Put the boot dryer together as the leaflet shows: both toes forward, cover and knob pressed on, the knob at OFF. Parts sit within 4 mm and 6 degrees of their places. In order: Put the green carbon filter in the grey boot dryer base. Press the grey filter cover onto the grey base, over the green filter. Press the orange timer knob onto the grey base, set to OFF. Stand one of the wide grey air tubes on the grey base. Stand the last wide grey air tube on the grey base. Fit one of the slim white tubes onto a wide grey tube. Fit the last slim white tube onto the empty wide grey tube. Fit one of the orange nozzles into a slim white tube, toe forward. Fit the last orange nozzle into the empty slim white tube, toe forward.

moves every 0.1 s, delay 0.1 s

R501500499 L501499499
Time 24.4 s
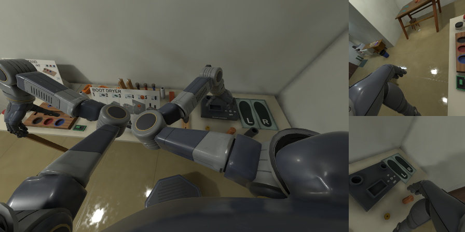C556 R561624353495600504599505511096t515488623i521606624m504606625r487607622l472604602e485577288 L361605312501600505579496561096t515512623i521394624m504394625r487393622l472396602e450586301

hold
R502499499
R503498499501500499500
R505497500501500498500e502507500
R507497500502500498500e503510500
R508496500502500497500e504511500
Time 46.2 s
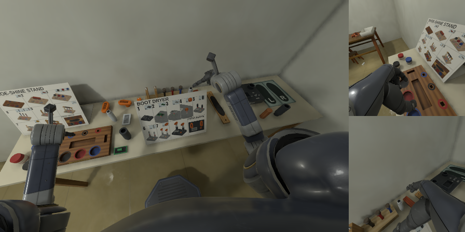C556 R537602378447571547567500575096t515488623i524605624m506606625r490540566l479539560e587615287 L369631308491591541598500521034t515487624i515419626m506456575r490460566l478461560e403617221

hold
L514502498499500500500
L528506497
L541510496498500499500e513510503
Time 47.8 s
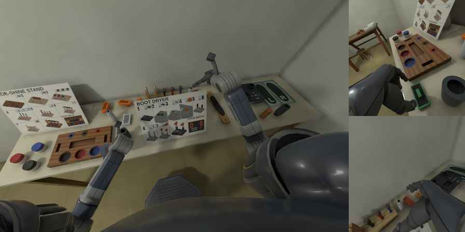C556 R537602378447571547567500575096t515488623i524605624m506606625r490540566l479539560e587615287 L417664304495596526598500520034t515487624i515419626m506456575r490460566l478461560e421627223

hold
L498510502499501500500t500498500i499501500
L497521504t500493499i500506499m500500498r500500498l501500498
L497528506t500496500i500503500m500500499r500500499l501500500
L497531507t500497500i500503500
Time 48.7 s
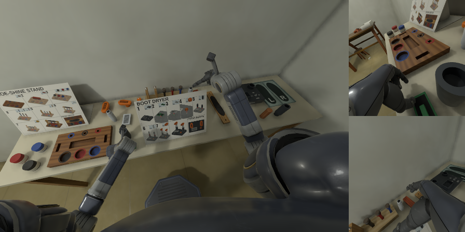C556 R537602378447571547567500575096t515488623i524605624m506606625r490540566l479539560e587615287 L415680307495597525598500520023t515479624i515426625m506457573r490460565l479461559e423628224

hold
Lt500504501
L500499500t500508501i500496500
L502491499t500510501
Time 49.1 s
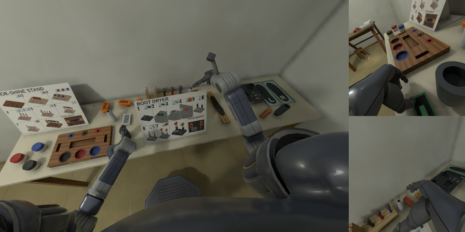C556 R537602378447571547567500575096t515488623i524605624m506606625r490540566l479539560e587615287 L415680308495597525598500520027t515482625i515424625m506456574r490460566l478461560e423628225

L505481499501500501500t500509500i500496500
L512476498506500501500t500502500
L520476497511500502500t500498499
L523481497513500503500t500497500
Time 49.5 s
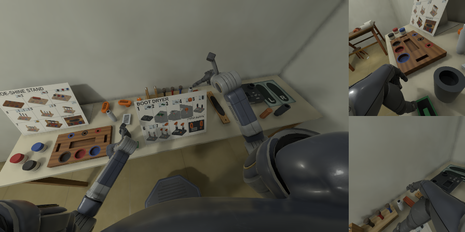C556 R537602378447571547567500575096t515488623i524605624m506606625r490540566l479539560e587615287 L421671307494594533598500519036t515489625i515420625m506456574r490460566l478461560e421628223

L523487497513500503500
L521492498511500502500
L517494498508500501500
L510496498
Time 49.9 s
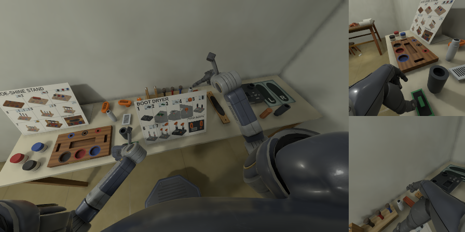C556 R537602378447571547567500575096t515488623i524605624m506606625r490540566l479539560e587615287 L430666307490587548598500520034t515487625i515420625m506456574r490460566l478461560e419627224

hold
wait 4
L499500499
hold
hold
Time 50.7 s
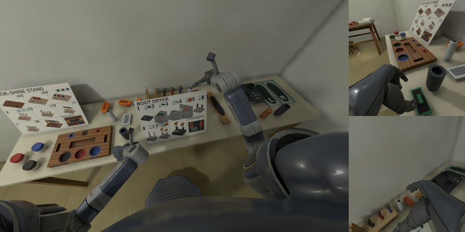C556 R537602378447571547567500575096t515488623i524605624m506606625r490540566l479539560e587615287 L430666307490587549598500520034t515487625i515420625m506456574r490460566l478461560e419627224

hold
L502509505t500496500i500504500
L505519510
L506525513500501500500t500501500i500501500
L505527514501502500500t500496499i500505499m500500499r500500499l500500499
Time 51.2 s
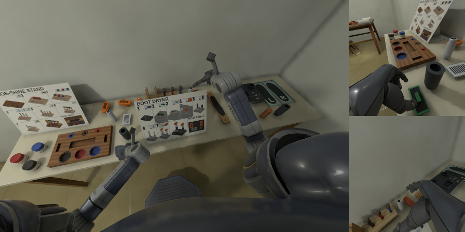C556 R537602378447571547567500575096t515488623i524605624m506606625r490540566l479539560e587615287 L431672311490587549598500519029t515484625i515423625m506456574r490460566l478461560e424629225

L503523511t500498500i500501500m500500499r500500499l501500500
L500516506t500495500i500504500
L499508502t499500500i500499500m500500501r500500501
Lm500500501
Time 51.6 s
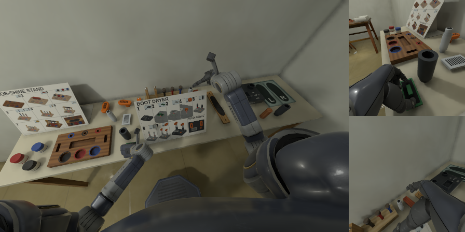C556 R537602378447571547567500575096t515488623i524605624m506606625r490540566l479539560e587615287 L432680315491586550598500518026t516481625i515425625m506456574r490460566l479461559e428630226

hold
hold
L500502499t499496500i500504500
hold
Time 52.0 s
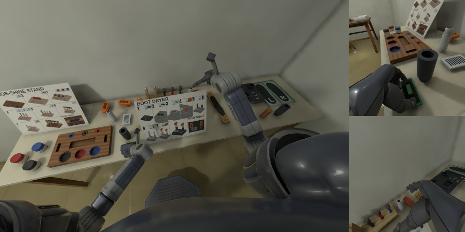C556 R537602378447571547567500575096t515488623i524605624m506606625r490540566l479539560e587615287 L432681315491586550598500518026t516481624i515425625m506456574r490460566l479461560e428630226

hold
Lt499496500i500503500
Lt498496500i499503500
Lt498496500
Lt498496500i499503500
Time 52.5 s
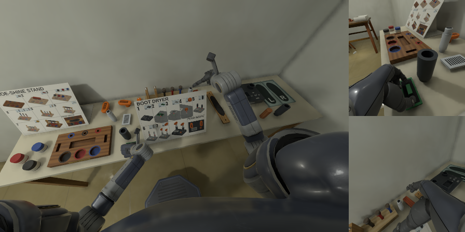C556 R537602378447571547567500575096t515488623i524605624m506606625r490540566l479539560e587615287 L432680315491586550598500518020t517478624i515428625m506456574r490460566l479461560e428630226

Lt499495500i500504500
hold
Lt498495500i500504500
Lt498495500i500504500
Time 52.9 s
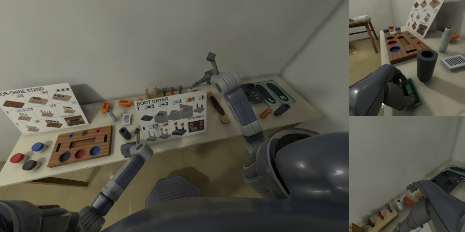C556 R537602378447571547567500575096t515488623i524605624m506606625r490540566l479539560e587615287 L432680315491586550598500518015t517474625i515431625m506456574r490460566l479461560e428630226

Lt498500500i500504500
Li500505500
Lt498496499i500503499r500500499
Lt499492498i500505499m500500497r500500497l500500498
hold
Lm500500497r500500497l500500497
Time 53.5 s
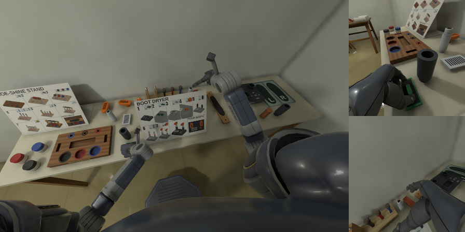C556 R537602378447571547567500575096t515488623i524605624m506606625r490540566l479539560e587615287 L432680315491586550598500518013t517472625i515433625m506456573r490460565l479461559e428630226

Lm500500497r500500497
Lm500500497r500500497l500500498
Lm500500497l500499498
Le494498504
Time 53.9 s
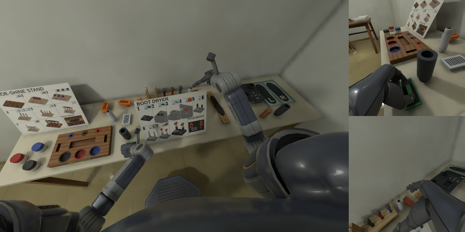C556 R537602378447571547567500575096t515488623i524605624m506606625r490540566l479539560e587615287 L432680315491586550598500518013t517472624i515432625m506456569r490460561l479461555e428630226

Lm500500497r500499498l500499498e490497507
L499494499
L499482499
L499466499500502500500t500495499i501504499r500499500e496499498
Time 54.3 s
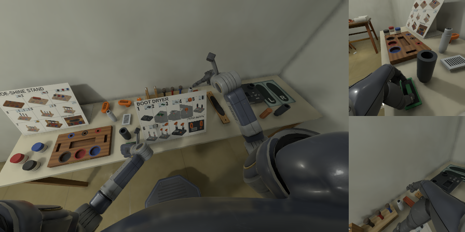C556 R537603378447571547567500575096t515488623i524605624m506606625r490540566l479539560e587615287 L433677315491586549598500518012t516471624i515432626m506456566r490459559l478460554e425629228

L500454499500505500500m500500501l501500501e493498498
L499448499500507500500e491497499
L499447499500508500500t501496499m500500502
L498447505500510500500
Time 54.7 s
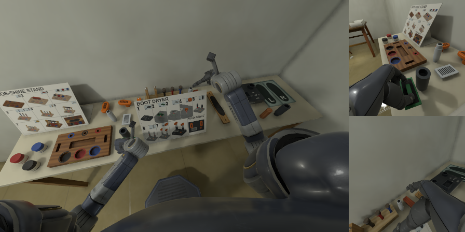C556 R537602378447571547567500575096t515488623i524605624m506606625r490540566l479539560e587615287 L432655315496587550600500508012t516471624i516432625m506456567r490458560l479460554e422628227

L497449512500511500500
L496459519500510500500t501495499i500506499e509503516
L495470525501510501500t500494499m500500499e493497527
L493475531501510501500l500500499e481491534
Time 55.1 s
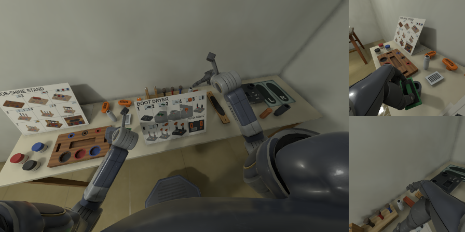C556 R537602378447571547567500575096t515488623i524605624m506606625r490540566l479539560e587615287 L431637323504587549600500492012t516471624i515432625m506456568r490458560l479460554e423629235

L491479540501510500500e475485539
L490482548501511499500t501494499e473480540
L490484550501511500500e476478539
L490484550501510500500e480477536
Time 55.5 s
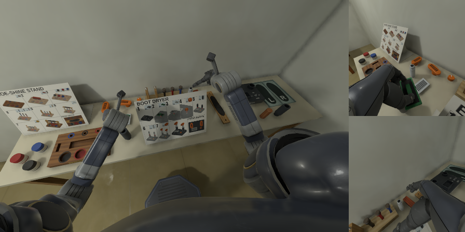C556 R537602378447571547567500575096t515488623i524605624m506606625r490540566l479539560e587615287 L428629343512587548597500476012t516471625i515432626m506456567r490458560l479460554e412620252

L490485549500509500500e485476534
L490486546500508500500e489476531
L491489536501505500500e492481524
L493492524501503500500
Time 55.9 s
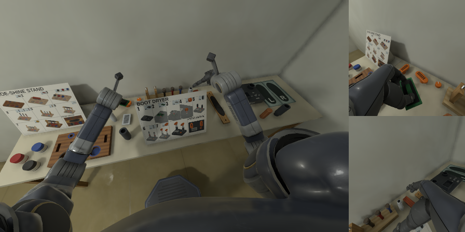C556 R537602378447571547567500575096t515488623i524605624m506606625r490540566l479539560e587615286 L424623363518587546593500464012t516471625i515432626m506456567r490458560l479460554e407610266

L495496511
L498499502t500495499i501505499
Lt500496499l500500501
Lm500500501
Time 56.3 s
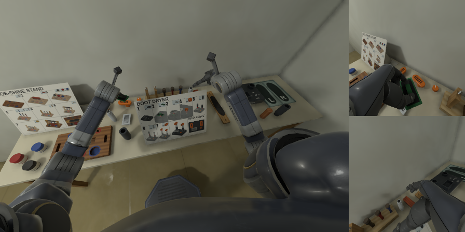C556 R537602378447571547567500575096t515488623i524605624m506606625r490540566l479539560e587615286 L423622367518587546593500463012t516471625i515432626m506456567r490458560l479460554e406609268

hold
Lr500500501
B501503500
B502509500
B504519499
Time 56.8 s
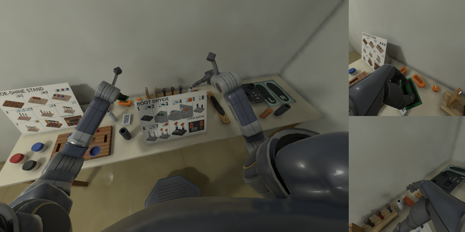C556 R537602378447570547567500575096t515488623i524605624m506606625r490540566l479539560e585615286 L423622367518587546593500463012t516471625i515432626m507456568r490458560l478460555e405609268

B505529499
B507538499
B509545499
B510552499
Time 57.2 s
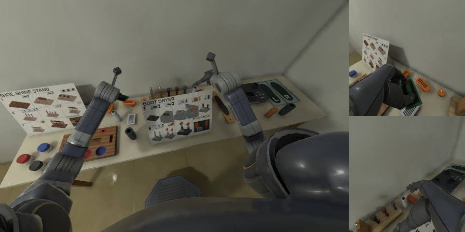C556 R536602378447571547566500575096t515488623i524605624m506606625r490540566l479539560e583615287 L422622367518587546593500464012t516472625i515432626m507456568r490458561l478460555e403609267

B511557499
B512561498
B513563498
B513565498
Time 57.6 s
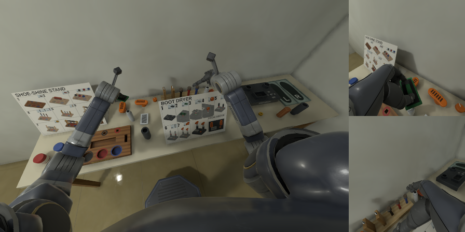C556 R537602378447571547567500575096t515488623i524605624m506606625r490540566l479539560e583615286 L423622367518587546593500463012t516472625i515432626m507456568r490458561l478460555e402609268

B513566498
B513565498
B512561499
B511557499
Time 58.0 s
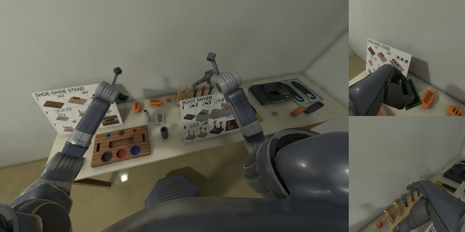C556 R537602378447571547567500575096t515488623i524605624m506606625r490540566l479539560e584615286 L423622367518587546593500463012t516471625i515432626m507456568r490458561l478460555e404609268

B510552498
B509545498
B508538499
B506530500
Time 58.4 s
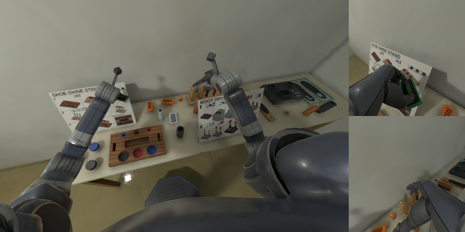C556 R538602378447571547567500575096t515488623i524605624m506606625r490540566l479539560e586615286 L423622367519587546593500463012t516471625i515432626m507456568r490458561l478460555e405609268

B504521500
B502511500
hold
hold
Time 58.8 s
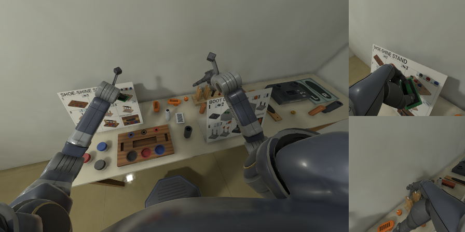C556 R538602378447571547567500575096t515488623i524605624m506606625r490540566l479539560e588615286 L424622366519587546593500463012t516471625i515432626m507456568r490458561l478460555e408609268

hold
hold
hold
hold
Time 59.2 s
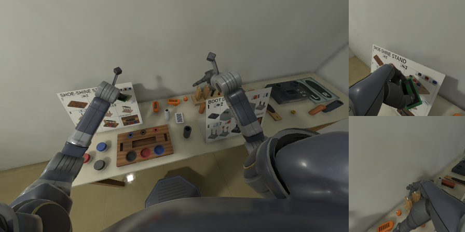C556 R537602378447571547567500575096t515488623i524605624m506606625r490540566l479539560e587615286 L423622366518587546593500463012t516472625i515432626m507456568r490458561l478460555e406609268

hold
hold
hold
R494510502499502499500t500507501i500492501m500492500
